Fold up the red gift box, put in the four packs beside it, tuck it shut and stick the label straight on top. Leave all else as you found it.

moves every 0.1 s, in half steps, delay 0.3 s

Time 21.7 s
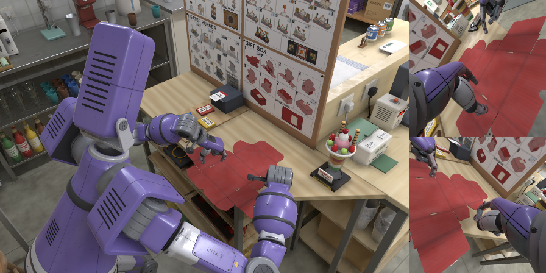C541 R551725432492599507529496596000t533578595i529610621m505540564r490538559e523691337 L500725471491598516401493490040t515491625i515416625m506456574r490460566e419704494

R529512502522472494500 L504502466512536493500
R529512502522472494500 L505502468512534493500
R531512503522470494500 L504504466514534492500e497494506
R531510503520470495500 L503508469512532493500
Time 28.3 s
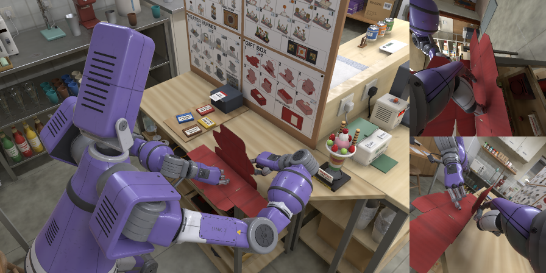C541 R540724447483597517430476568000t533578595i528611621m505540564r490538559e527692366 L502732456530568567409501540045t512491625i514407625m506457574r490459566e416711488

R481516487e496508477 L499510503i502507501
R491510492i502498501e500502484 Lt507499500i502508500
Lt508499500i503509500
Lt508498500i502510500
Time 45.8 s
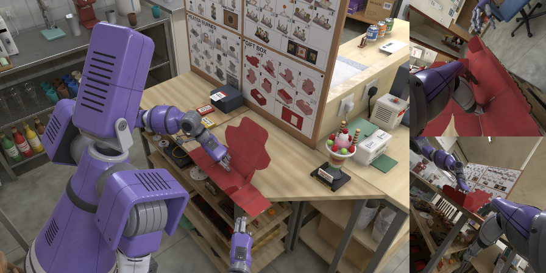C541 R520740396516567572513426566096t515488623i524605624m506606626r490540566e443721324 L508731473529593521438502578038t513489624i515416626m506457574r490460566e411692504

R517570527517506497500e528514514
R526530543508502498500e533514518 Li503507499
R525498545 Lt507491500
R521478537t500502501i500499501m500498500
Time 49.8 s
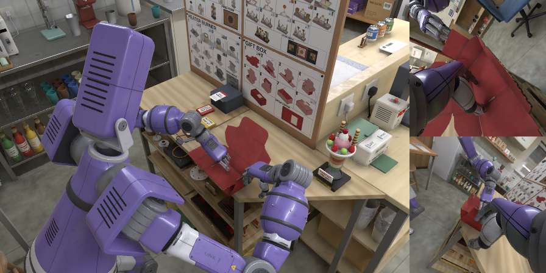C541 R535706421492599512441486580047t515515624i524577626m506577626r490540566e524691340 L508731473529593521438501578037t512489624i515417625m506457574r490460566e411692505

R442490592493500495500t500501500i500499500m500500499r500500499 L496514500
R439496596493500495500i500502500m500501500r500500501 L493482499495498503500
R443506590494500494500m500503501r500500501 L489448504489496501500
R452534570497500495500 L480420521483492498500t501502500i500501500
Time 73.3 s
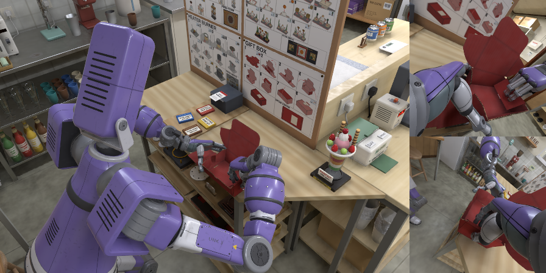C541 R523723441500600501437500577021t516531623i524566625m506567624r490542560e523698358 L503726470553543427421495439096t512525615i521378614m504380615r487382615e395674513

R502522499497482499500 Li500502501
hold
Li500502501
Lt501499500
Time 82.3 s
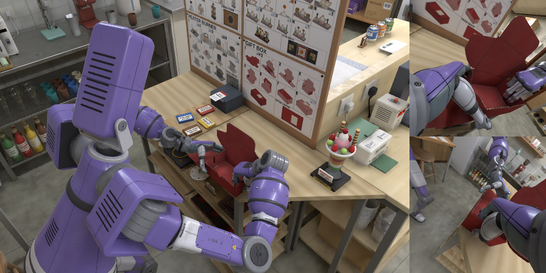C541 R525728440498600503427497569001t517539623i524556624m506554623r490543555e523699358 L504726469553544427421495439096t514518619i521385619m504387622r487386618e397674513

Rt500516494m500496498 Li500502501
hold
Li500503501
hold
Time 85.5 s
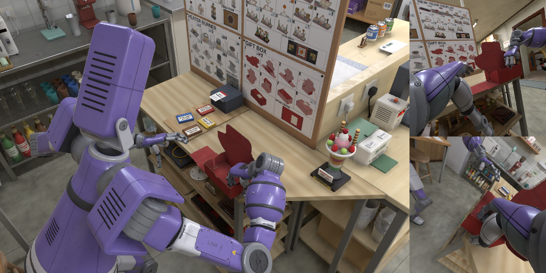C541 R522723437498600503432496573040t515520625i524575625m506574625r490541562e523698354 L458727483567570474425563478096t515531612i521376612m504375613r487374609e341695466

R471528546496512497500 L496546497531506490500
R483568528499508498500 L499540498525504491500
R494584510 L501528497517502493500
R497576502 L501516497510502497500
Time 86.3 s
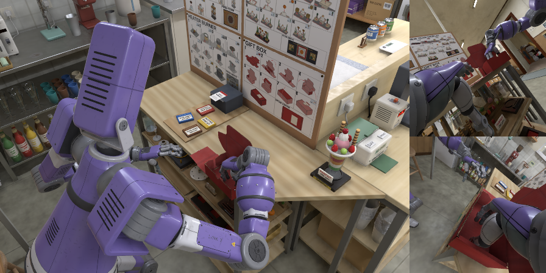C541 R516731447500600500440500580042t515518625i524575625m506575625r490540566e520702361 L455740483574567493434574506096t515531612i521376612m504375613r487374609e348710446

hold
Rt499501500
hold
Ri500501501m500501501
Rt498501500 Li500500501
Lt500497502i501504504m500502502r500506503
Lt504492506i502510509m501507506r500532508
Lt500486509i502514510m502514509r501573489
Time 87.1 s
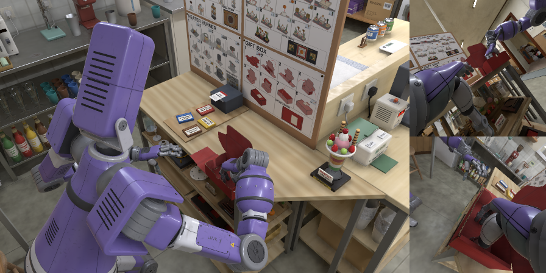C541 R516731447500600500440500580042t516518624i524575625m506575625r490540566e520702361 L454740483574567493433574506096t515531612i521376612m504375613r487374609e348710446

Lt499485508i502514508m502516509r502575460
Rt498502500 Lt499489505i501510504m501512506r503547451
Rm500502501 Lt500494502i500505502
hold
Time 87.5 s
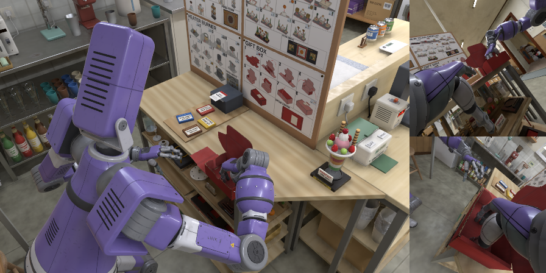C541 R516731447500600500440500580042t516518624i524575625m506575625r490540566e520702361 L454740483574567493433574506096t515518621i523389622m506388622r488447599e348710446

Ri500502500 Lr501500497
Rm500502500
hold
Rt497502499
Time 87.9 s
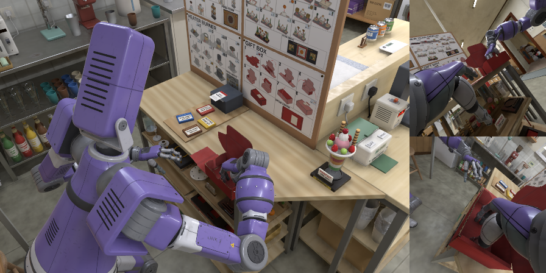C541 R516731447500600500440500580042t515518625i524575625m506575625r490540566e520702361 L454740483574567493433574506096t515512623i523394624m506394625r490460567e348710446

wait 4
Rt499501500m501502501
Ri500503501
hold
Rt499500501
Rt500500501m500502501
hold
Rt500499500
Rt500498500
hold
hold
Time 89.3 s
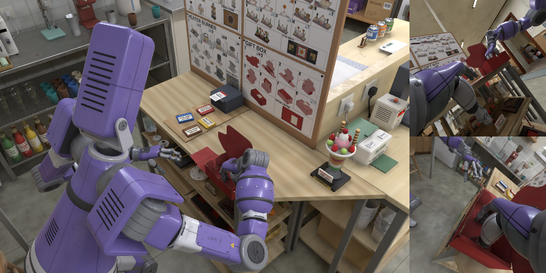C541 R516731447500600500440500580041t514520624i524575626m507576625r490540566e520702360 L454740483574567493433574506096t515512623i523394624m506394625r490460567e348710446

L511548508500498488500
Rt501497501 L525586511499498478500e577566470
L544572509498500480500e578560488
Ri501503501m499501501 L555530508500500491500e553534512
L550498507
Rt501496500 L540478505t500499501i500502501m500502501
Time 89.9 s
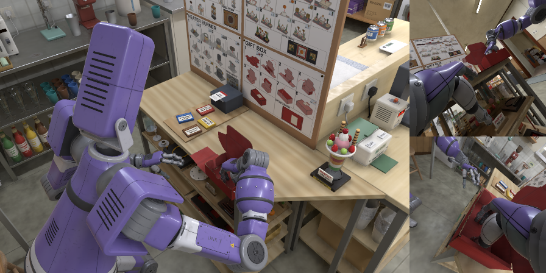C541 R516731447500600500440500580041t514520624i524575626m507576625r490540566e520702361 L459751484581558493442582505096t515512623i523394624m506394625r490460567e359720443

R501516497i500504500 L524452502500502500500
L514434501499506503500t500494501i500504501m500503500
Rm500501500 L519424501500516509500t500494501i500505500m500504499
Rt501496500 L527424503503526514500t500493501i500506500m500506500e481458605
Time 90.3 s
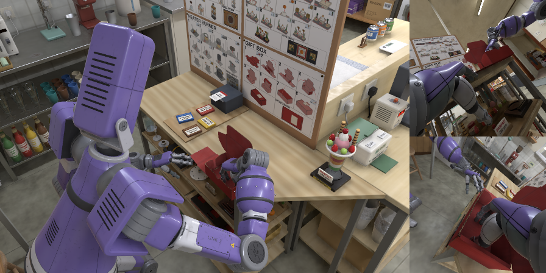C541 R516731448500600501440500580041t515519624i524574626m506575626r490540566e520702361 L468747485582557493443582505096t515511623i523396625m506396626r490460567e363722446

L527436503505530518500t500494500i501505499m500505500e492450620
Rm501502500 L522450502505532520500t500495500m500505500
L521458500506532522500t500495501i500496500r500500499
Rt500497501 L522460502508532523500t500489501i500500501m499506500r500500497
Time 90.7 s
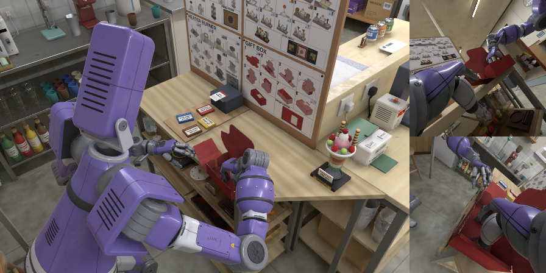C541 R516731448500600501440500580043t516518624i523576625m506575625r490540566e520702361 L472732485574564482438577517084t515503624i523405626m507404625r490460567e359714465

Rt500499500i501501500m501500500 L523464501510530522500t500485501i499504501m499507500
Rt500507499i501497499m500496499r500500499 L526464501513530523500t500487500i500506500r500500497
Rt501515498i500493499m500493498r500500497 L528466500513530523500t500491499i500505500m500503500r500500497
Rt501520496i499490499m499491498 L530468499514528522500t500497499i500503499m500502500r500500497
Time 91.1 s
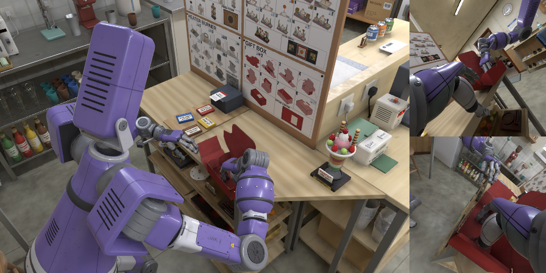C541 R516731448500600501440500580044t515518624i523577625m507576625r490540566e520702361 L475724485558576471433565535068t515492625i523406627m507413625r490460564e364703485

Ri499491499r500500497 L530470497517528522500t500494499i500506499m500505500r500500497
Rt500505499i500495500m500499500r500500497 L533470497519528521500t500507500m500498501r500500505
Rt499484503i501506501m500508502r500500503 L537472493517528518500
Ri502509502 L540474489516528516500m499494501
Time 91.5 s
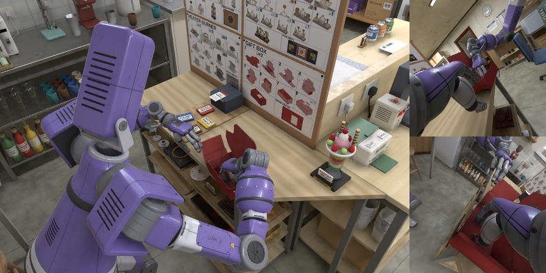C541 R515731448500600501440500580019t516534621i523570624m506568623r490540563e520702361 L480718484538587470433548556053t515483624i523413626m507419625r490460561e378697498

Rt499486502i502510502 L542478481514524513500m499495500
Rt499488502i502510502m500504501 L543484478510518510500
Rt499490502i502509502 L533492481506512506500m499496500
Rt500491501i502509501m501502501 L523496487504506503500
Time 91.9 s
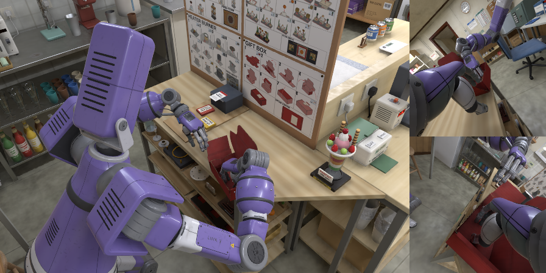C541 R516731448500600501440500580034t515524623i523571624m506574625r490540566e520702360 L487712482521594474441533574059t515490625i523415626m507417625r490460566e396694504

Rt500492501 L513500495
Rt500493501i501508501m500499500 L508502498m498498500
hold
Rt501494501
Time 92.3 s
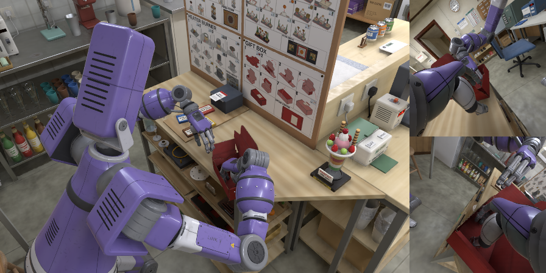C541 R516731448500600501440500580043t514518624i524576625m506576625r490540566e520702361 L492711479517596477445529578061t515490625i523415626m507415625r490460566e404694504

Ri501505501
hold
L508502502499502498500t500499500i500502500m499501501
Rt501495500i501504500 L532502505497516499500t500497500i500501500m500501500r500500499
Rt501496500 L559504506497530499500t500492500i500503500m500504500r500500497
Rt501497500 L575504506497538499500t500486498i500506499m499505499
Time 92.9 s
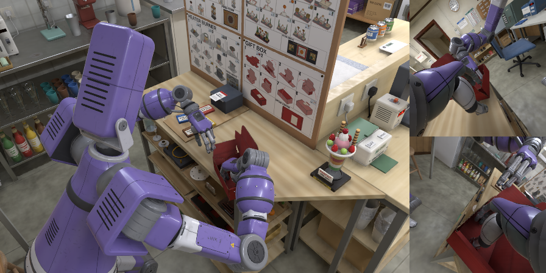C541 R516731448500600501440500580045t514516625i524576626m506575625r490540566e520702361 L492711479517596477445529579060t515490625i523416626m506416625r490460566e405694504

Rt500499500 L575504503499538498500t499500500i500502500m499499501r500500501
Rt497501500 L554506490499522498500
Rt497502500i502503500 L526510476t500506500i500499500m499497501
Rt497502500i502502500 L510512474503500501500i500501500
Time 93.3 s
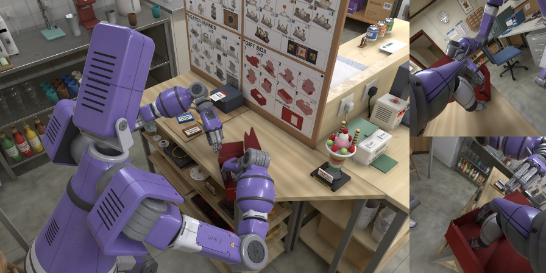C541 R516731448499600500441500581047t518514625i523577626m506575625r490540566e520702361 L505711480511595471467531589044t515480624i523421625m507422624r490460564e427691501

Rt496503500 L507514475504498500500t500498500i500502500m500502500
Rt496504500i502501500 L509516479505500502500t500496500
L507518484508500502500t500498500i500502500m500502500
Rt495505499i501500500 L506516485511500503500t500498500
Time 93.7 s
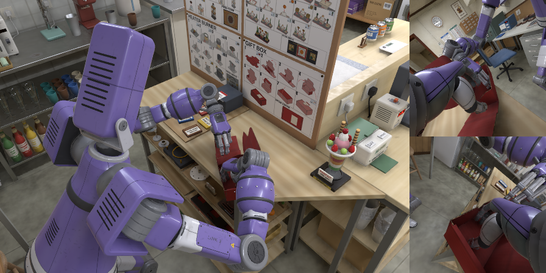C541 R516731447500600500441500580047t517514625i524577626m506575625r490540566e520702361 L508713475509596472470529591051t515486624i523420625m506420625r490460566e431691499

Rt495506499 L505516488514500504500t500494500i500504500m500503500r500500498
Ri501499500 L505514488514500504500t500497500m500504500r499500500
Rt496505499 L506514490514500504500t500497500m500503500
Ri501498500 L506514490512500505500i500502500m500502500r500500501
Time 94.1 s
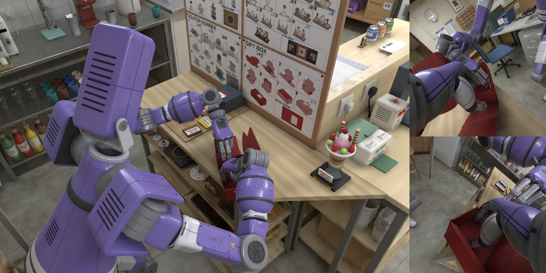C541 R516731447500600500441500580045t515516624i524577625m506575625r490540566e520702361 L509717472507598480470522593045t515482624i523423625m506422625r490460566e432692498

Rt497505500 L504514491512500505500t500497500i500505500m500505500
Rt499504500 L503514494512500505500t500496500m500505500
Ri500497500 L503520496512500505500i500505500m500505500
Ri500497500 L502516499511500503500t500496500i500505500m500504500
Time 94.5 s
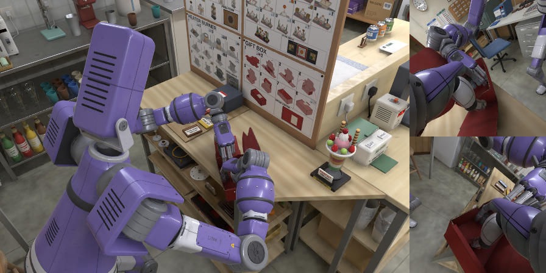C541 R516731447500600500441499581043t513519624i524578625m506575625r490540566e520702360 L510719471504599488469512594037t515479624i523427625m506428625r490460566e434691497

Rt500503500i500496500 L500512500509500504500t500496500i500505500m500504500
Rm501500501 L499510503508500502500t500496500i500505500
Rt501503501i500496500 L500510504505500502500t500496500i500505500m500504500
Rt501503500 L500510504505500502500t500496500e497494504
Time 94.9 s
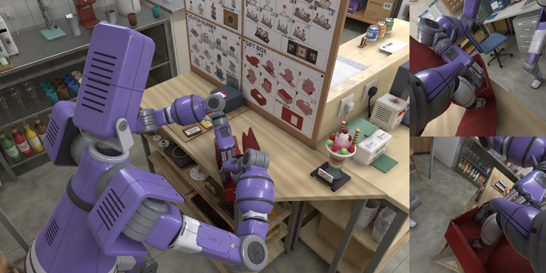C541 R516731447500600500441500580042t513519624i524577626m506575625r490540566e520702360 L510722470502600496469505595025t515474624i523433626m506435625r490460566e434691497

Rt501503500m500501500 L499508503504500503500t500496500i500503500m500503500
Rt502503500 L500506504t500496500
Ri499498500 L500508504t499500500m499500500
L501510502500510500500t500501500m500499500
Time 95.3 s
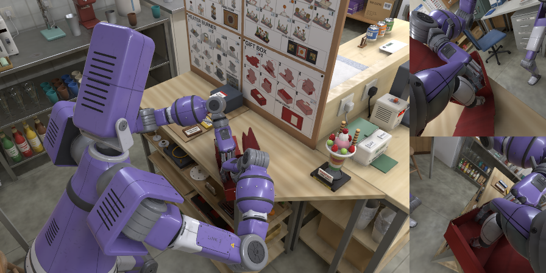C541 R516731448500600500440500580041t514518625i524574626m507575625r490540566e520702361 L510724471500600500469500595016t515470624i523438626m506439625r490460566e434690498

L502512499500518500500t500502500i500498500m500498500
Rt503503500 L503510498500516500500i500497500m500497500
Ri500499500
Ri500499499
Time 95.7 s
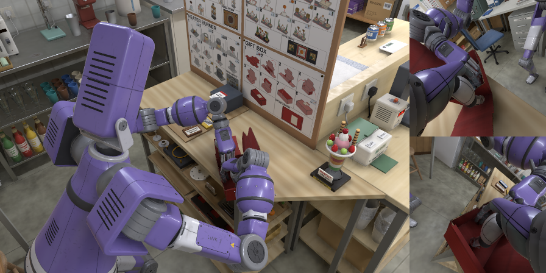C541 R516731447500600500440500580042t513518625i524574626m507575625r490540566e520702361 L510726472500600500475500597016t515469624i523439626m506438625r490460566e436690497

Rt504503499
L499500503t500497500i500503500m500502500
Ri500501500 L498500505t500495500i500506500m500505500
Rt504503500i500502500 L498500508t500495500
Rm499500501 Lt500495500i500506500m500505500
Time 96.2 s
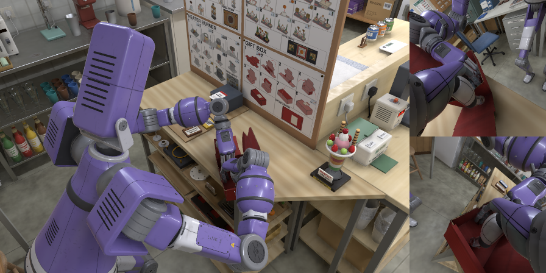C541 R516731447501600500440500580041t514518624i523573625m507576625r490540566e520702361 L510727471500600500478500598018t515469624i523437626m506436625r490460566e436690496

Rt504502501i500503501 L501498502t500496500i500506500m500505500
Ri501503501 Lt500496500i500506500m500505500
Rt505502501i501503501 L501496502t500496500i500505499m500505500
L501498502t499500500i500502499m500505500
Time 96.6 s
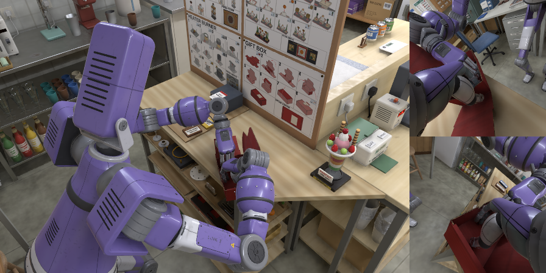C541 R516731447501600500440500580041t514519624i523573625m506576625r490540566e520702361 L509726472500600500478500598005t515463624i524444626m506443625r490460566e436690497

Ri501504500 Lt500492497i499506498m500503498
Lt502476489i496514494m499508494r500500497
Rm500499500 Lt505464480i494521490m499514490
Rt505501500 Lt505463478i494523488m499516490r500500497
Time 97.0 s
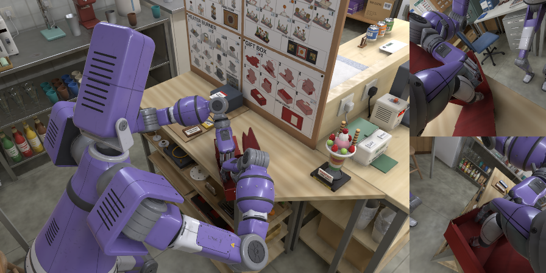C541 R516731447501600500440500580041t515519625i524574625m506576625r490540566e521702361 L510726472500600500478500598000t515462625i524446626m506448625r490460566e436690497

Rt505500500 Lt505464479r500500497
Ri500502501
Lt504467482i494520490m499514492r500500497
L499508503t503472486i495518492m499512494r500499497
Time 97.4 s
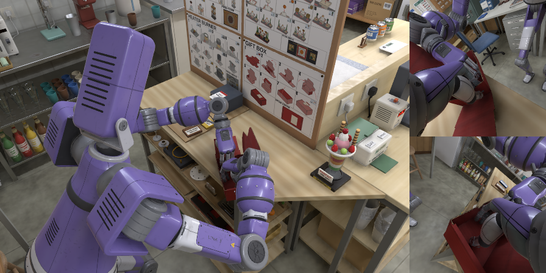C541 R516731448501600500440500580042t515519624i524576625m506576625r490540566e521702361 L510726472500600500478500597000t516459623i524447626m506449624r490460562e436690497

Rt504500500 L499516503497500499500t503475488i495516493m499510495
L499520503496500500500t502477489i495515493m498509495r500499497
Ri500502500m500501500 L499524503496500500500t502479491m498508496
Rt502499500 L500526500t502481492i499514494m500507496r500499498
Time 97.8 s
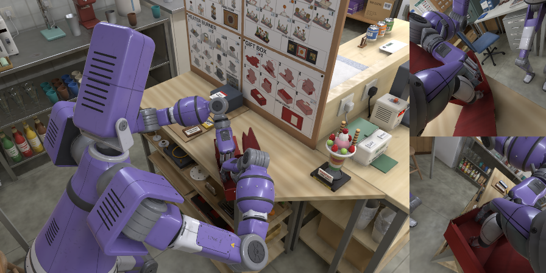C541 R516731447500600500440500580041t516519624i524576626m506575625r490540566e520702361 L510726472501600499478502597000t516459623i523447626m508449624r490459558e436690496

L498528501i498513495
Rt501498500 L497530502i498512495m499507497r500499499
Rt500498500i501501500 L497532502t502482492m499507497
Ri502501500 Lt501482493
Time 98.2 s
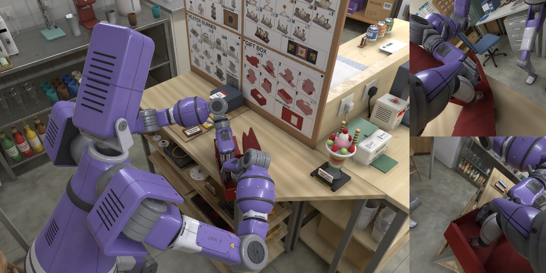C541 R516731447499600500441499580041t517520624i523576626m506575625r490540566e520702361 L510727472502600496478504597000t516459623i523447626m507448623r490458556e436691496

Rt499497501
hold
Rt498497501 Lt501482493i496511496m499506497
Rt498496501
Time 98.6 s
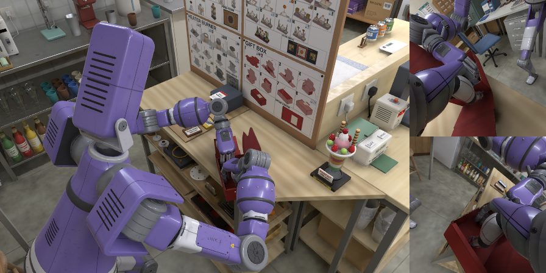C541 R516731447499600501441499581041t517520624i523576626m506576625r490540566e520702361 L510728472502600496478504597000t516459623i525448625m506448623r490457555e436691496

hold
Rt497495500i502500499
hold
Rt496495500
Rt496494501i503503500
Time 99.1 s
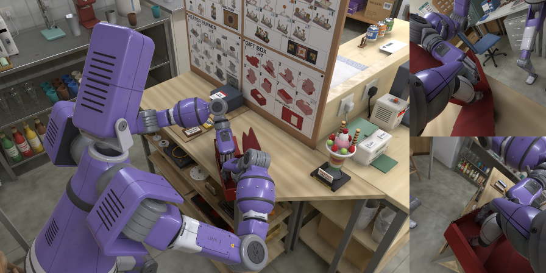C541 R516731447499600500441499581040t517520624i523574625m506576625r490540566e520702361 L510728472502600496478504597000t515459623i524447626m506448623r490457555e436691496

Rt495494501
Ri503504500
Rt494493500
Ri503505500m500499500
Rt493493500
R494510497t494493501i503505501 Lt503479491i497513494m500508497r500500501
R498484492i503506501 L497510504t505467482i495519490m499513493
R503452485499498498500t497499500i502500500m500497500 L495498503t505464479i494521489m499515492
R507428475501510497500t502507500i499495500m500495500 L497496502i494520490m498516491
